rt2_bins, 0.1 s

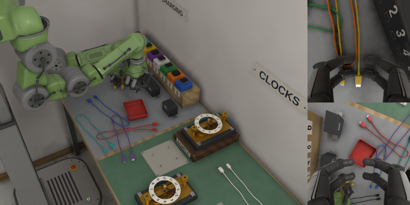R 491 -139 951, 0 0 -100, -94 -34 0, 16, tips 18 -16 131, 18 16 131, -18 16 130, -18 -16 131. L 514 103 801, 7 14 -99, 89 -45 0, 15, tips 18 16 130, 18 -16 131, -18 -16 130, -18 16 131. Base. Camera -36 -1227 1966, 36 64 -68, 87 -49 -1

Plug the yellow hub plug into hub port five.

0 128 128 128 128 128 128 221 128 128 128 128 128 128 128 128 128 128 128 128 128 128 128 128 128 128 240 128 126 128 128 130 128 128 130 128 128 126 128 128 128 128
